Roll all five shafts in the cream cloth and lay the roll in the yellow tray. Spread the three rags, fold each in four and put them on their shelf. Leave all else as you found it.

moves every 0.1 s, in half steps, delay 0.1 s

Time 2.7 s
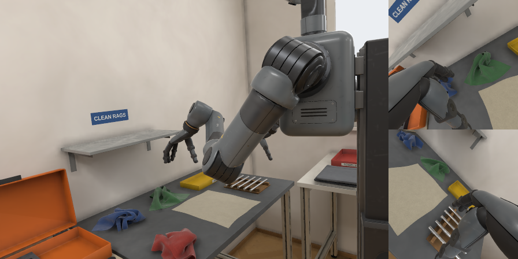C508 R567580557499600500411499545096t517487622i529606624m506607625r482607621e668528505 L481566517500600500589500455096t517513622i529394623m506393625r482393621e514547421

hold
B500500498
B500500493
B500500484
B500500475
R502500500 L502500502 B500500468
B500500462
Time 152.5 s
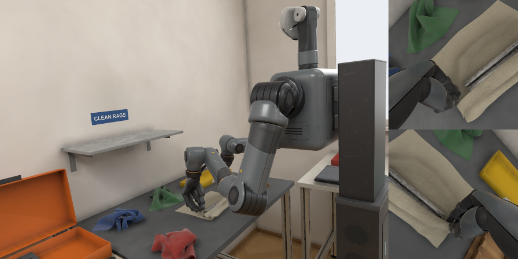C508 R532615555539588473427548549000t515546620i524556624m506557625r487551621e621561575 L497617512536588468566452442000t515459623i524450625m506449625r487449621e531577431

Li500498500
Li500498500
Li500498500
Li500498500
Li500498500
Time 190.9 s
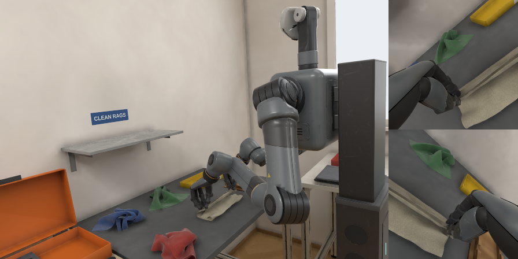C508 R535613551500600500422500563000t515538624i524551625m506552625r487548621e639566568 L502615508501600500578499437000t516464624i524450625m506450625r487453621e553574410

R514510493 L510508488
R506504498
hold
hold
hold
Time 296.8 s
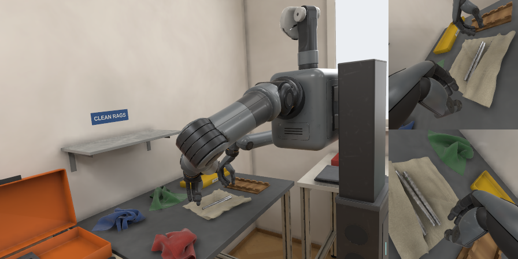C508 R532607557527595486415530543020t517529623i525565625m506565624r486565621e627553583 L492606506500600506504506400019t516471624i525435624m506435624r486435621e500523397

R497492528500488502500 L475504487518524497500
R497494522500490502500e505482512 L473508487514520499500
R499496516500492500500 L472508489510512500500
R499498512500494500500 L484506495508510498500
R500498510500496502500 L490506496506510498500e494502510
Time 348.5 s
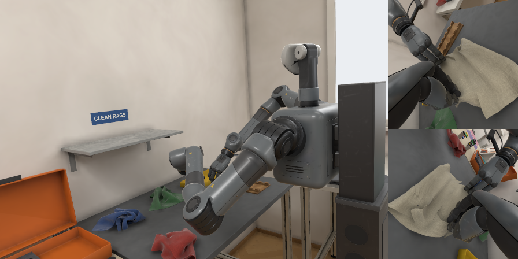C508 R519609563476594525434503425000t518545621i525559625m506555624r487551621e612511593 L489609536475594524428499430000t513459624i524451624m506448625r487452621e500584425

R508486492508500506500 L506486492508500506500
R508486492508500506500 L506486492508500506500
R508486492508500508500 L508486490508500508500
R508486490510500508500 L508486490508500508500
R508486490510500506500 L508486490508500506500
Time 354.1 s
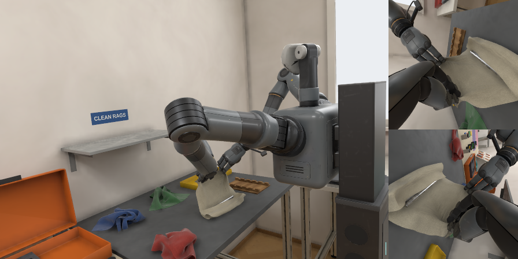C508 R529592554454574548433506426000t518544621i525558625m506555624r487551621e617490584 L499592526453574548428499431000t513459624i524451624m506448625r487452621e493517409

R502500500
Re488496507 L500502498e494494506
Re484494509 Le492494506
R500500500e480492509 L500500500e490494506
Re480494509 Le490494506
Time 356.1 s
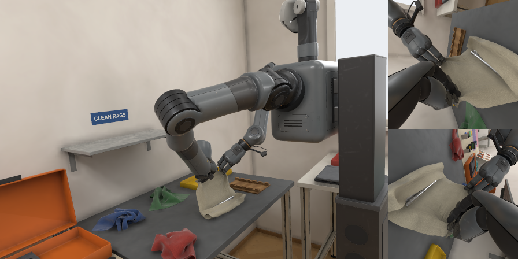C508 R528592554454574548433506426000t518544621i525558625m506555624r487551621e598483592 L499592526452574548428499430000t513459624i524451624m506448625r487452621e488511413

Re494496500 Le504498498
R502498500e496496500 Le504498500
L502498500
Re498498500 Le502498498
hold
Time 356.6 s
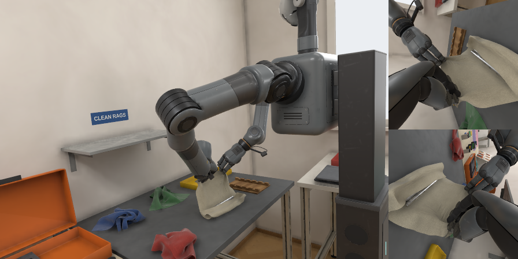C508 R529592553454574548433506426000t518544621i525558625m506555624r487551621e597483592 L499592526453574548428499430000t513459624i524451624m506448625r487452621e489511413

hold
R500498500502500500500 L500498500
hold
hold
hold
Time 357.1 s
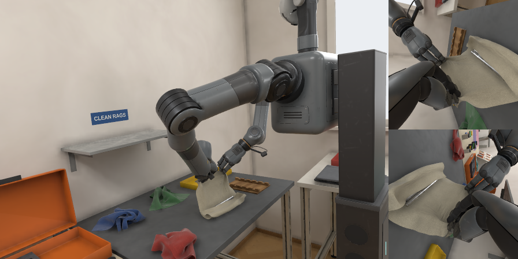C508 R529592553454574549433506426000t518544621i525558625m506555624r487551621e597482592 L499592526453574548428499430000t513459624i524451624m506448625r487452621e489511413

R512500489502500502500e508514504 L510500488502500502500
R523504477504500504500e518530511 L521502477504500504500
R529506471506500506500e521538513 L529504471506500506500
R531506471506498506500e524542511 L529504469508500506500
R531508469506498506500e522546509 L529508471508500506500
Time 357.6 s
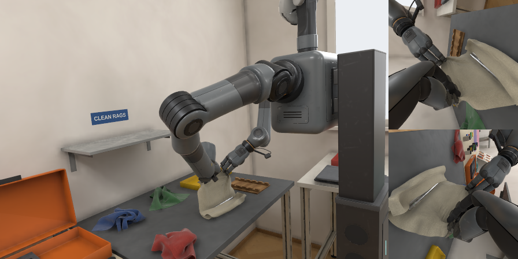C508 R533593549451571551433506426000t518544621i524558625m506555624r487551621e601490594 L503593522450571550428499431000t513459624i524451624m506448625r487452621e495515405

R529510471508500508500e522550507 L529510471508500508500
R529514471508500508500e522560503 L527512473508500508500
R529514471508500506500e524558501 L527512473508500506500
R529516471510500508500e524564497 L529514473510500508500
R529518471510500510500e526566495 L529514473512500510500
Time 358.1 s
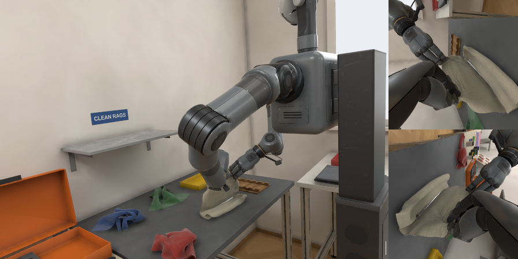C508 R541596541446564555432507427000t518544621i525558625m506555624r487551621e608505595 L511595514446563555428499431000t513459624i524451624m506448625r487452621e510525393

R527518471510500508500e526564493 L525516475512500510500
R523518475510498508500e530562489 L519520475510498510500
R521520479510498510500e529560485 L513522475508498510500
R519522483512500510500e529556485 L513520481510498510500
R515522487512500510500e525552483 L513522485510498510500
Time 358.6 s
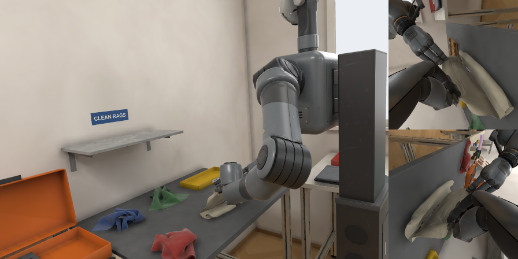C508 R547601534440552561432507427000t518544621i525558625m506555624r487551621e615522592 L517601507440552561428499431000t513458624i524451624m506447625r487452621e554543386

R515522487510500508500e519544483 L513520487510498510500
R515520487510500508500e517540483 L511520486512500510500
R513520487510500510500e517540481 L511520486512500510500
R512520489510500510500e515538481 L510518488510500510500
R512520489512500509500e515536479 L510518490510498510500
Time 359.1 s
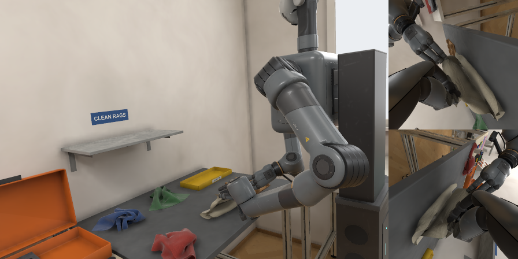C508 R551607531436540566431507428000t518544621i525558625m506555624r487551621e620534587 L521606504436540566428499431000t513458623i524451624m506447625r487452621e579546393

R510520490512500509500e517534479 L508520490510498510500
R508520492510500510500m500493497e515530479 L506518490510500510500
R508520492510498510500e507528480 L506518492510500510500
R506518492510500508500 L504518494510500510500
R506518494510500508500 L504520494510500508500e509508516
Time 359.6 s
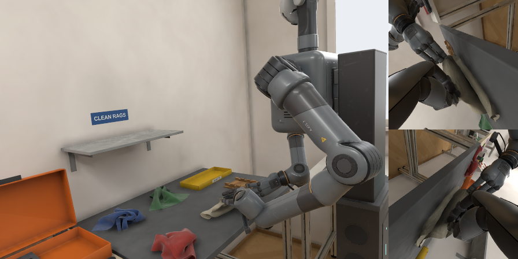C508 R553611529433528569430508429000t518545621i525558625m506555624r487551621e623542581 L523610502433528568428499430000t513458623i524451624m506447625r487452621e589548401

R506518496510500508500 L504518494510500508500e501506512
R504516494510500508500 L504516494510498510500e501506512
R504514496508500508500 L504514496508498508500
R504508498 L502508498506500504500
R502502500502500500500 L500502498502500502500
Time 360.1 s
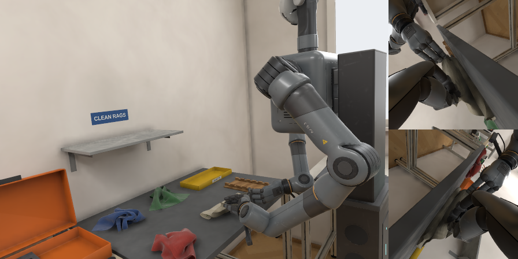C508 R554615528431517571429508430000t518545621i525558625m506554624r487551621e622547577 L524614501431517570429499430000t513458623i524450624m506447625r487452621e589549404

hold
hold
hold
R504502496 L504502496e494498494
R508504492502500502500 L506506494502500500500e492498490
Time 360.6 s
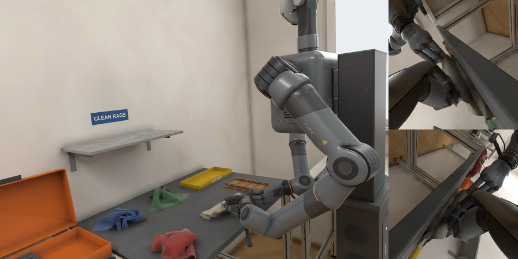C508 R554615528431517571429509430000t518545621i525558625m506554624r487551621e622547576 L524615501431516570429499430000t513458623i524450624m506447625r487452621e589549403

R510506490 L506508490e494498492
R508506490502500502500 L506506492502500502500e496498494
R508506492 L508506492e494498494
R508506492 L508506492e494498494
R508504492502502502500 L508506490502500500500e494498494
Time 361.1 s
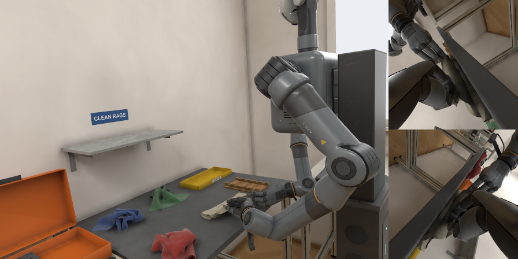C508 R556617526431515571429509430000t518545621i525558625m506554624r487551621e623549574 L526616499431515570429499430000t513458623i524450624m506447625r487452621e588548401

R508504492 L506506492e494500494
L504504494
R502502498
hold
hold
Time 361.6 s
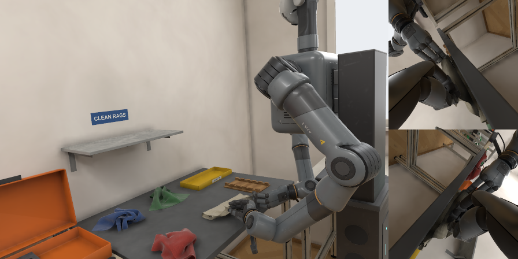C508 R557618524432514572429509430000t518545621i525558625m506554624r487551621e623550573 L527617497431514571429500430000t513458623i524450624m506447625r487452621e587548400

hold
Rt502519491i499484493m500494497r500501500 Lt507472487i499516493m500509496r500498500
Rt501505497i500493497m500502499r499507500 Lt505489495i500503498m500500498r499493500
Rt499488502i500505500m500510501r499509500 Lt504508499i501488500m500489499r498481502
Rt499482503i501508500m500512501r499513500 Lt504515500i502483500m500489499r499487500
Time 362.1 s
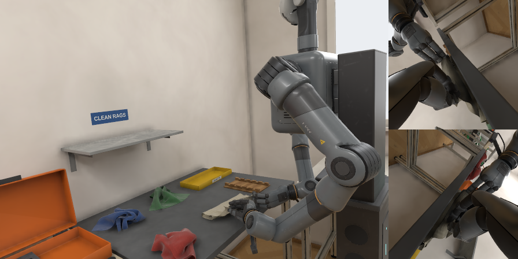C508 R557618524432514572429509430000t518544621i525559625m506556623r487555621e623550573 L527617497431514571429500430000t513459623i524450624m506444625r487448621e587548400

Rt499482503i501510500m500511501r499511500 L500500500t504517501i502483500m500488500
Rt500490501i500505500m500505500 Lt501510501i501491500m500494501r500495499
Rt500497500m500501500 Lt500503500i500497500
hold
Li500501500m500501500
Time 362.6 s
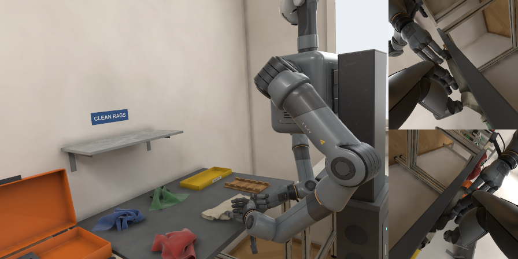C508 R557618524432514572429509430025t517526623i525567625m506568624r486568621e623550573 L527617497431514571429500430025t517474623i525432624m506432625r486433621e587548400

hold
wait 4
R504498498 L500498496
R508498498 L503496488
R514494495 L507494482
R518488493e518500501 L509492482
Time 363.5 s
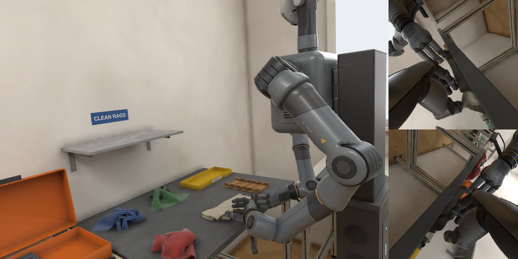C508 R559617524432514572429508430025t517526623i525567625m506567624r486568621e624550573 L528617495431514571429500430024t517474623i525433624m506433625r486433621e588547399

R520486491e524500501 L509490484
R518486491e524500501 L511488486
R514488491e520500499 L509486488
R510490492 L509488486
R506494494 L506492490
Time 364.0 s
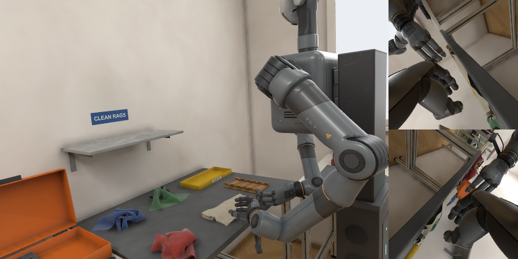C508 R563613521432514572429508430025t517526623i525567625m506567624r486568621e630550573 L530613491431514571429500430024t517474623i525433624m506433625r486433621e590543397

L502496496
hold
hold
R496496502498502498500t500497500i500503500m500503500r500503500 L496498500500500498500
R494492504494504496500t500491500i501509500m500509500r499508500 L492494500498500496500
R490488504488506493500t500486500i501513500m500513500r499511500 L488490499494500494500
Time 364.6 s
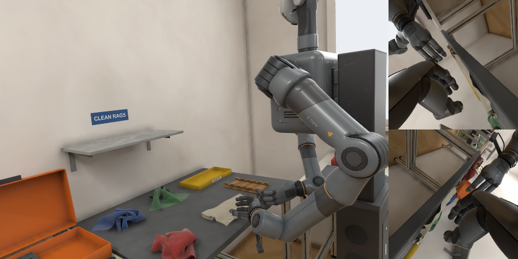C508 R563612521433516572428508431032t517523623i526571625m506571624r485571621e630550574 L530612491431515570429500430024t517474623i525433624m506433625r486433621e590542395

R486486503486508491500t500483500i502516500m500516500r499512500 L486488499494500490500
R484482505484510489500t500483500i502517500m500517500r499515500 L482488499493500488500
R482478507480514489500t500488500r499514500 L478486499491500488500
R478476509479514487500 L476482499491500486500
R476476509477514487500 L472480499491498482500
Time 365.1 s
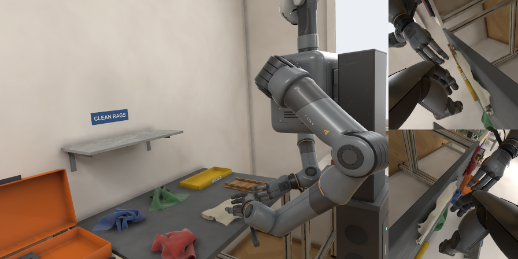C508 R559608523442533575422505437073t517502624i528592625m506592624r483591621e632547576 L525610490433527569429502430024t517474623i525433624m506433625r486433621e584539389

R476476509477516487500t500499500 L470478499489498482500
R478476511477516485500e498490510 L468478499489500482500
R478476511477516485500 L468478501489500480500
R476476509477516487500 L468478501489500480500
R476478509476516489500 L468478499487500481500
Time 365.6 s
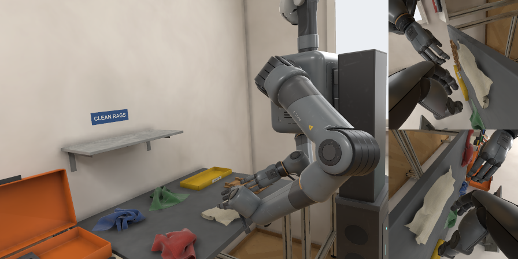C508 R553603526459556572414504448076t517500624i528592625m506593624r483593621e632545579 L517604490439546564431508428024t517474623i525433624m506433625r486433621e567535380

R476480509476518489500 L468478499487498481500
R476482507476520491500 L468478501489498480500
R476484507476520493500 L466480501489500480500
R476490505478520495500 L466482501489500480500
R476494505478522497500e488508493 L466484503489500480500
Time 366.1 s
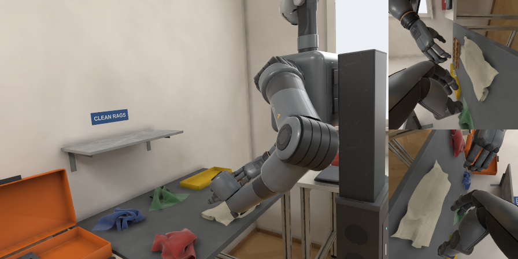C508 R547598528477575563407502463076t517500624i528592625m506593624r483593621e631545578 L508599489449564557433512427024t517474623i525433624m506433625r486433621e543525376

R478496503480524499500 L466488505491500478500
R478496503480524501500 L466490507493502478500
R478500501480524503500 L464492506493502478500
R478500501482524503500 L464496506493500478500
R480502503482524501500 L464498508495500478500
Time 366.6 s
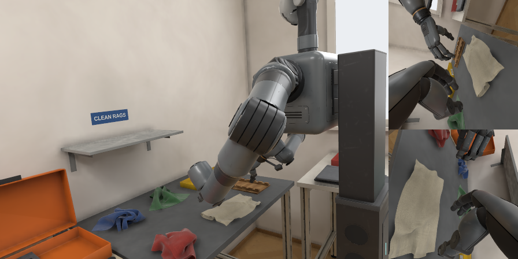C508 R541598528490586550401497485076t517500624i528592625m506593624r483593621e629549574 L498597491464578552436520426024t517474623i525433624m506433625r486433621e523517380

R480502503480524501500 L464500510495502478500
R480500501480526503500 L462504510495502478500
R478500501482526503500 L461506512497502478500
R480502503482524501500e491512484 L463506512499502478500
R480502501480524501500e491510486 L463506512499502476500
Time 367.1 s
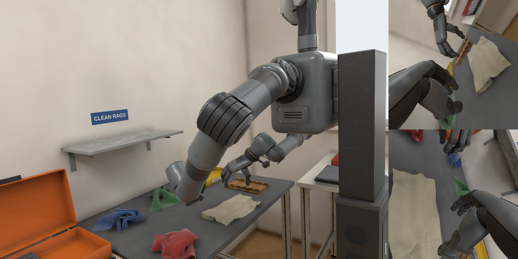C508 R535599528500594533401496512076t517500624i528592625m506593624r483593621e628554569 L488598494484586549441532426024t517474623i525433624m506433625r486433621e511516388

R480502503480524503500 L461508512497502476500
R480502503482524503500 L461508514497502478500
R482504503482526503500 L461510514497502478500
R482508501484526503500 L463512514497502478500
R484512499486526503500 L461516514499502478500
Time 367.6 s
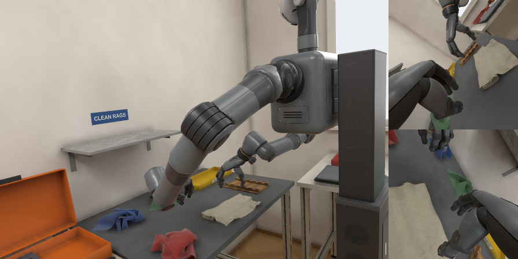C508 R530600528503599515407498536076t517500624i528592625m506593624r483593621e626558563 L478600497505588547448543426024t517474623i525433624m506433625r486433621e503522399

R484516499486528503500 L461522514499502478500
R486520499488528505500 L465528515499502478500
R488524499492528506500 L469534515499502482500
R490524500494528504500e491512476 L475538513501502486500
R492522500496526504500 L482538511500502490500
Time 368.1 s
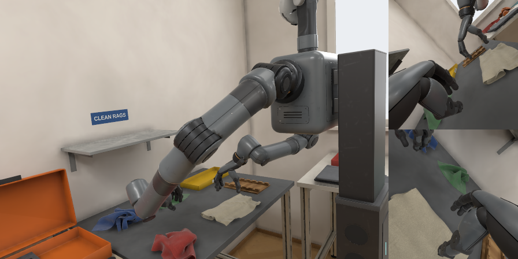C508 R526606527502600504420500560076t517500624i528592625m506593624r483593621e624562555 L469608501522585547455552427024t517474623i525433624m506433625r486433621e498533414

R494520498496520504500 L486532509500502494500
R496518498496516504500 L488526507500500496500
R498514498498512504500 L492520506500500496500
R498508500500508502500 L496516504
R500504500500504500500 L498508502500500498500
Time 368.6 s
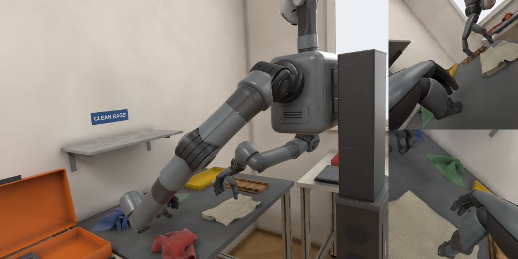C508 R525610527500600501429499570076t517500624i528592625m506593624r483593621e623564551 L467615503527584547457555428024t517474623i525433624m506433625r486433621e498539424

hold
hold
hold
R498510500
R496522500500502500500
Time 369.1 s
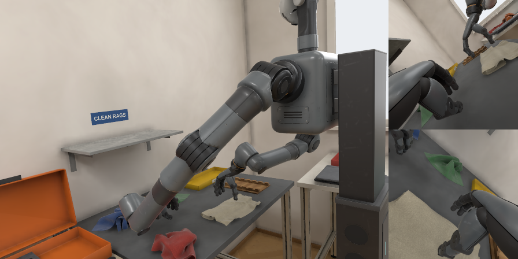C508 R525611527500600501430499571076t517500624i528592625m506593624r483593621e623564550 L467615503528584547458555428024t517474623i525433624m506433625r486433621e498539425

R494528500
R496530500500502502500
R496528498
R498524498
R498514500
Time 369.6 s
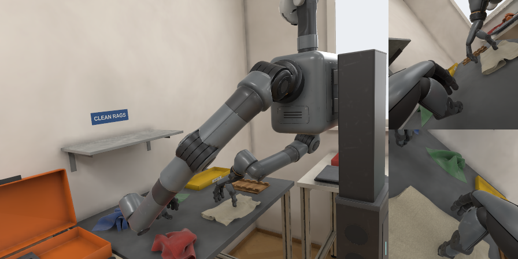C508 R523619527499600501431499572076t517500624i528592625m506593624r483593621e622565548 L466615503528584547458555428024t517474623i525433624m506433625r486433621e498539425

hold
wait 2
R500500500
R500504500
R500508500
R500510500
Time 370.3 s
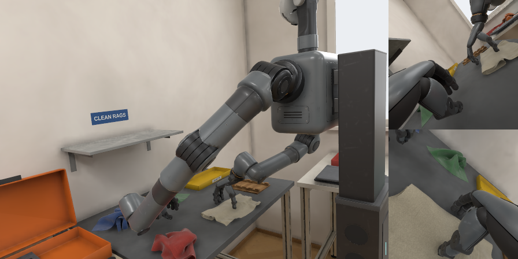C508 R523620527499600501431499572076t517500624i528592625m506593624r483593621e622565548 L466615503528584547458555428024t517474623i525433624m506433625r486433621e498539425

R500508500
R502504500
R502502500
R500504500
hold
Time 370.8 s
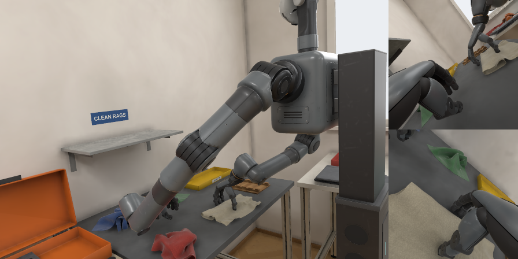C508 R523622527499600501431499572076t517500624i528592625m506593624r483593621e622565548 L466615503528584547458555428024t517474623i525433624m506433625r486433621e498539425

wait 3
R502502500t501505500i499495500m500495500r500496500
R502502500500502500500
R502502500t500505500i500495500m500495500r500496500
R502502500500500500500t500506500i500495500m500495500r500495500
R502502500t500506500i500495500m500495500
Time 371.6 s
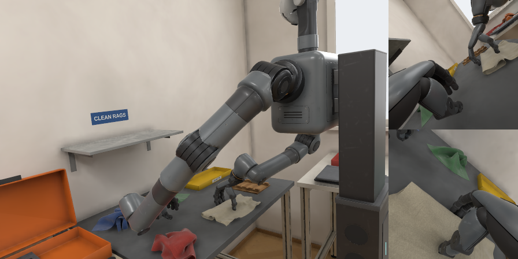C508 R523622526499600500431499573067t517504623i527587625m506588624r484588621e622565548 L467615503528584548458555428024t517474623i525433624m506433625r486433621e498539425

Rt500506500i500495500m500495500r500495500
Rt500506500i500495500m500495500r500495500
Rt500506500i500495500m500495500r500495500
Rt500502500i500495500m500495500r500495500
Rm500495500r500495500
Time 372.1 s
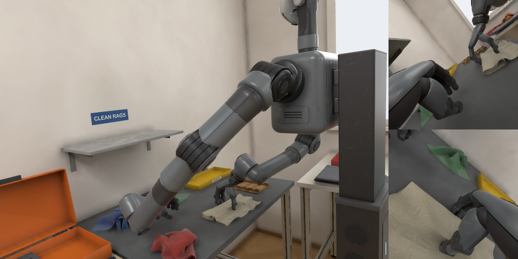C508 R524622526499600500431499572060t516506623i527582625m506582625r484581621e623565548 L467615503528584548458555428024t517474623i525433624m506433625r486433621e498539425

R502500500i500495500m500495500r500495500
Rt500503501i500495500m500495500r500495500
R502502500i500495500m500495500r500495500
R500502500t500503501i500495500m500494500r501494500
Rt501501500i500495500
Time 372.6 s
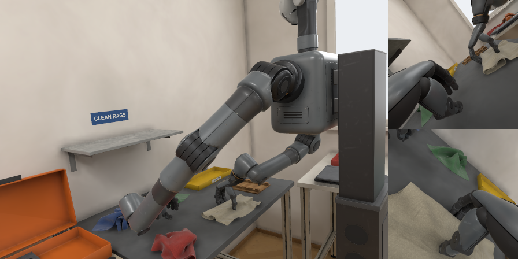C508 R523622526499600500431499572059t516503624i526578625m506578625r485576622e623565548 L466615503528584547458555428024t517474623i525433624m506433625r486433621e498539425

Rt501501500i499495500m500494500r501494499
R502502498t500501500i499494500m500494499r501493499
Ri499494499m500493499
Ri499493499r501494500
Rm500494499r501494500
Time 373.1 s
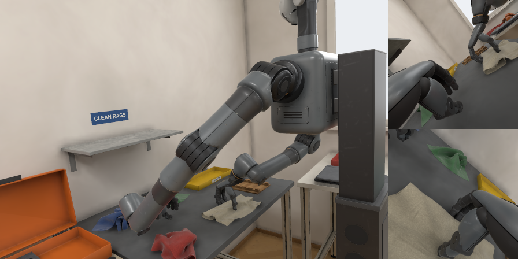C508 R523622526499600500431499572058t517498623i526574625m506573625r485570621e623565548 L466615503528584547458555428024t517474623i525433624m506433625r486433621e498539425

Rt500503501i500497500m500494500r501494499
Ri500499500r500498499
Rt500510501i500496499m500498499r500497499
Rt501523501i499490498m500495498r500496499
Rt501535498i499484495m500491496r500495499
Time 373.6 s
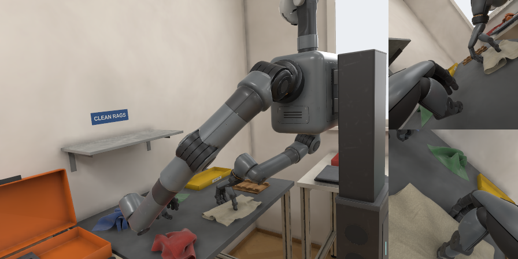C508 R523621526499600500431499572058t517498623i526572625m506571625r486568621e623565548 L466615503528584547458555428024t517474623i525433624m506433625r486433621e498539425

Rt502538497i499482495m500490496
hold
hold
Rt502535498i499483496
Rt501529499i499486497m500493498
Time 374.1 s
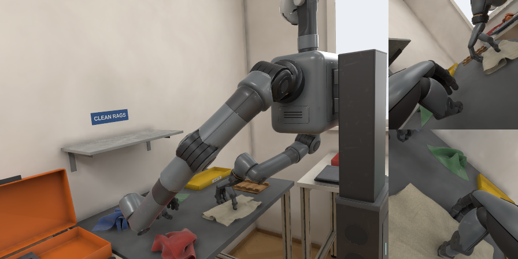C508 R524621526499600500431499572054t517500623i526572624m506571624r486568621e623565548 L467615503527584548458555428024t517474623i525433624m506433625r486433621e498539425

Rt501523500i499489498m500494499r500497499
Rt501516500i499492499
Rt501510500i500495499m500497500r500499500
Rt502508500
Rm500497500
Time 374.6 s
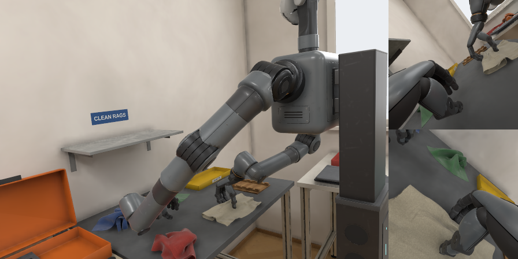C508 R523620526499600499431500572050t515502623i526569624m506568624r486566621e622565548 L467615503527584548458555428024t517474623i525433624m506433625r486433621e498539425

Ri500496500
hold
hold
Ri500495499m500496499
Rt501511501
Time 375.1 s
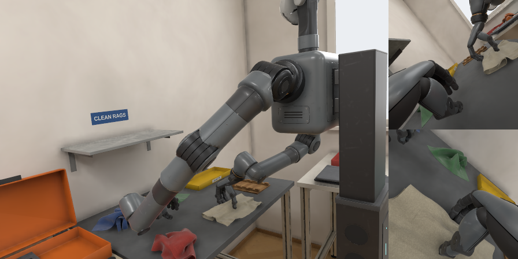C508 R523620526500600499431500572051t516502623i526569625m506569625r486566621e622565548 L467615503527584548458555428024t517474623i525433624m506433625r486433621e498539425

hold
hold
hold
hold
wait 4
R502506502i500496499m500497499 L504498500498496502500t500502500i500498500m500498500r500498500
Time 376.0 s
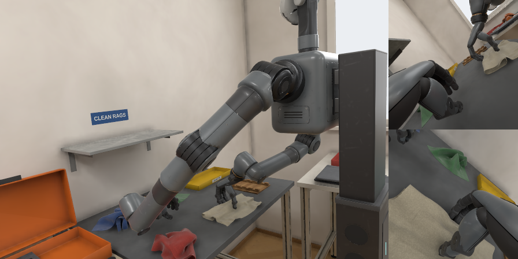C508 R523620526500600499431500572051t515501623i525569625m506568625r486566621e622565548 L467615503527584548458555428024t517474623i525433624m506433625r486433621e498539425

R502500502t502509501i500503500m500504500r499506501 L510496500494490502500
R502498502t501506500i501513500m500513500r499515501 L516490499492484502500
R502498502t501504500i502517500m500515500r498520500 L520486499490480502500
R500496502i501514500m500514500 L522484499490476502500
R500492502 L524484499490476502500
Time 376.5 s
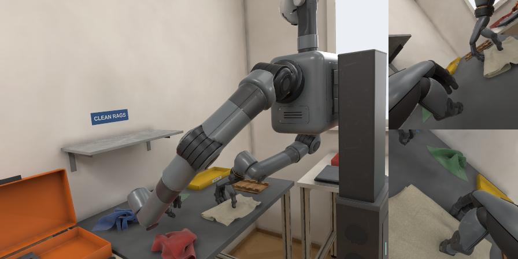C508 R524619526500600500431500573061t517506623i527585625m506583625r484585622e623565548 L471613503519588544469548418028t517476623i526431624m506431625r485431621e501534411

R500482500i500502500 L526486499488476501500
R500474500t500506500i500497500m500496500r500497500 L526486499488476501500
R506466504t500511500i499492500m500490500r501491500 L526484499490476504500
R514460509t500512500i499489500m500488500r501488500 L524484499490476504500
R525470517t500511500i499489500m500487500r501488500 L524484499488478501500
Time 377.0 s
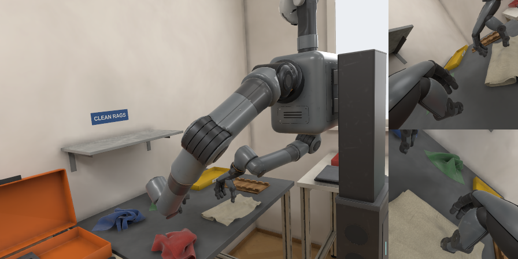C508 R525611527499600500431499572046t517516624i526579625m506578625r485578621e625565549 L477609502507592537488538408028t517476623i526431624m506431625r485431621e505527399

R537484526t500508500m500494500r500495500e537492526 L524484501488478501500
R545494530t500502500i499494500m500495500r500495500 L526486501488476501500
R547496530500498500500t500502500 L526488501488476501500
R545496530502498500500i500497499m500497499 L526492501490476502500
R545498530t501508499i500495499m500497499 L528496503490476500500
